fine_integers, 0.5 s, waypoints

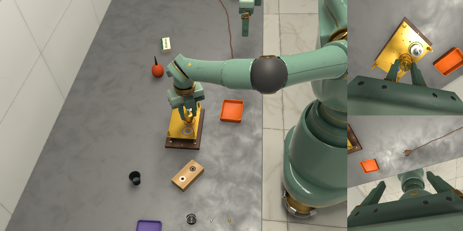R 412 13 1039, 0 0 -100, 0 -100 0, 110. L 575 326 883, 0 0 -100, -86 -51 0, 31. Camera 339 1110 1835, 23 -61 -76, -97 -21 -12
41156,1349,103921,-31416,0,24,11000,57463,32602,88298,27249,-15610,72,3079

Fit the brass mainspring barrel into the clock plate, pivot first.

41159,1341,103914,-31415,-1,15,11000,57358,32514,87571,27249,-15605,82,2182
